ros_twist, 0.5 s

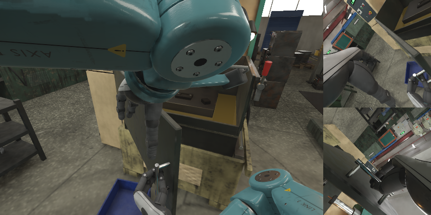R 483 -144 932, 77 -63 8, 63 77 0, 0, tips 15 43 123, 22 49 125, 5 45 123. L 436 -84 1130, 14 10 -99, -98 -15 -15, 96, tips 15 12 123, 21 -106 124, 4 -106 125. Head -22 27. Camera 190 -35 1304, 83 -33 -45, -37 -93 0

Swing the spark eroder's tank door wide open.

right_twist: {linear: {x: 0.016, y: 0.238, z: 0.000}, angular: {x: -0.01, y: 0.00, z: -0.10}}
right_gripper: {position: 0.000}
right_thumb: {thumb_x: 0.000, thumb_y: 0.000, thumb_z: 0.000}
right_index: {index_x: 0.000, index_y: 0.000, index_z: 0.000}
right_middle: {middle_x: 0.000, middle_y: 0.000, middle_z: 0.000}
left_twist: {linear: {x: 0.000, y: 0.000, z: 0.000}, angular: {x: 0.00, y: 0.00, z: 0.00}}
left_gripper: {position: 0.096}
left_thumb: {thumb_x: 0.000, thumb_y: 0.000, thumb_z: 0.000}
left_index: {index_x: 0.000, index_y: 0.000, index_z: 0.000}
left_middle: {middle_x: 0.000, middle_y: 0.000, middle_z: 0.000}
head: {pan: 0.00, tilt: 0.00}
